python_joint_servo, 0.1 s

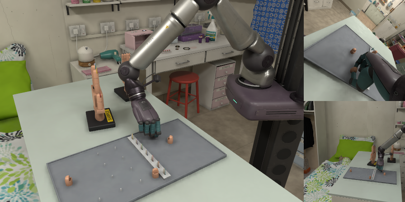R joints -16 48 -7 87 -137 -67 45, 486 193 12, 0 0 -100, -52 86 0, 5, tips 18 32 106, 18 60 107, 6 43 71, -10 40 63, -21 39 57. Torso joints 617. Base. Camera 503 921 528, -3 -89 -46, -100 3 0
arm.servo_j([-0.284, 0.837, -0.115, 1.523, -2.385, -1.170, 0.779])
arm.gripper.move(0.005)
arm.move_thumb(0.018, 0.032, 0.106)
arm.move_index(0.018, 0.060, 0.107)
arm.move_middle(0.006, 0.043, 0.071)
arm.move_ring(-0.010, 0.040, 0.063)
arm.move_little(-0.021, 0.039, 0.057)
torso.move(0.617)
base.move(0.000, 0.000, 0.000)

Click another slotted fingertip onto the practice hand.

arm.servo_j([-0.284, 0.836, -0.116, 1.525, -2.383, -1.169, 0.781])
arm.gripper.move(0.000)
arm.move_thumb(0.018, 0.039, 0.103)
arm.move_index(0.019, 0.053, 0.105)
arm.move_middle(0.006, 0.043, 0.069)
arm.move_ring(-0.010, 0.040, 0.060)
arm.move_little(-0.020, 0.040, 0.054)
